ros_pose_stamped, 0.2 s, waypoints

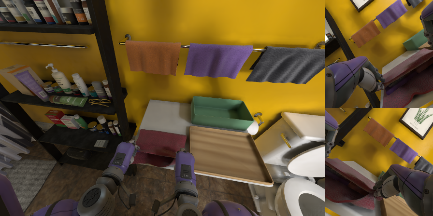R 367 -30 61, 59 1 -81, 81 0 59, 0, tips 15 38 126, 25 52 126, 8 52 127, -11 43 56. L 370 167 60, 58 0 -81, -81 0 -58, 0, tips 15 -36 125, 26 -50 126, 6 -51 126, -10 -43 56. Base. Head 9 45. Camera 174 13 533, 70 11 -70, 16 -99 0
right_pose: {position: {x: 0.3674, y: -0.0304, z: 0.0611}, orientation: {x: 0.672, y: 0.674, z: 0.219, w: 0.216}}
right_gripper: {position: 0.0000}
right_thumb: {thumb_x: 0.0150, thumb_y: 0.0378, thumb_z: 0.1261}
right_index: {index_x: 0.0247, index_y: 0.0522, index_z: 0.1263}
right_middle: {middle_x: 0.0083, middle_y: 0.0520, middle_z: 0.1274}
right_ring: {ring_x: -0.0108, ring_y: 0.0428, ring_z: 0.0556}
left_pose: {position: {x: 0.3701, y: 0.1672, z: 0.0605}, orientation: {x: -0.674, y: 0.672, z: -0.218, w: 0.217}}
left_gripper: {position: 0.0000}
left_thumb: {thumb_x: 0.0151, thumb_y: -0.0358, thumb_z: 0.1253}
left_index: {index_x: 0.0256, index_y: -0.0505, index_z: 0.1258}
left_middle: {middle_x: 0.0058, middle_y: -0.0511, middle_z: 0.1255}
left_ring: {ring_x: -0.0100, ring_y: -0.0429, ring_z: 0.0560}
base: {forward: 0.0000, left: 0.0000, turn_left: 0.000}
head: {pan: 0.161, tilt: 0.779}

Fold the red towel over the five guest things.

right_pose: {position: {x: 0.3675, y: -0.0309, z: 0.0612}, orientation: {x: 0.672, y: 0.674, z: 0.219, w: 0.216}}
right_thumb: {thumb_x: 0.0166, thumb_y: 0.0622, thumb_z: 0.1172}
right_index: {index_x: 0.0212, index_y: 0.0406, index_z: 0.1214}
right_middle: {middle_x: 0.0053, middle_y: 0.0394, middle_z: 0.1203}
right_ring: {ring_x: -0.0103, ring_y: 0.0426, ring_z: 0.0560}
left_pose: {position: {x: 0.3701, y: 0.1674, z: 0.0605}, orientation: {x: -0.674, y: 0.672, z: -0.218, w: 0.217}}
left_thumb: {thumb_x: 0.0174, thumb_y: -0.0571, thumb_z: 0.1176}
left_index: {index_x: 0.0211, index_y: -0.0402, index_z: 0.1217}
left_middle: {middle_x: 0.0053, middle_y: -0.0432, middle_z: 0.1212}
left_ring: {ring_x: -0.0100, ring_y: -0.0428, ring_z: 0.0558}
base: {forward: 0.0000, left: -0.0001, turn_left: 0.000}
head: {pan: 0.163, tilt: 0.779}
